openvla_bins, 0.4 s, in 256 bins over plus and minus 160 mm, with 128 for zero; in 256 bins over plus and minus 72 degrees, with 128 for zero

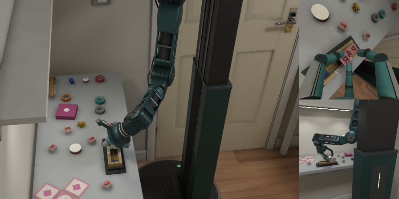R -144 167 1687, -24 29 93, 83 -43 35, 36, tips 0 -24 153, 28 16 152, -20 12 153. Base. Camera 1258, 3 -78 -62

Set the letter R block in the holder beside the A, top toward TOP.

129 132 131 127 129 127 37 128 128 128 128 128 128 128 128 128 128 128 128
